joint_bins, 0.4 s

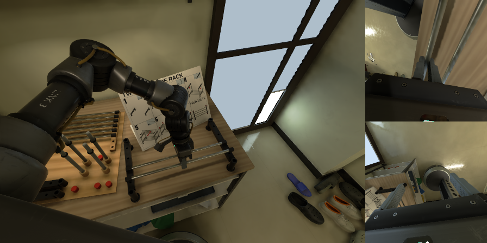R joints 151 59 -133 126 -84 30 -155, 383 -420 394, 0 0 -100, -84 -54 0, 110. L joints 90 14 -118 102 -55 10 116, 417 79 94, -26 -15 -96, 83 48 -30, 10. Torso joints 841. Head 13 49. Camera 126 17 704, 64 14 -76, 22 -98 0

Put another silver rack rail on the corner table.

128 128 128 128 128 128 128 255 124 128 127 125 129 126 127 1 128 128 128
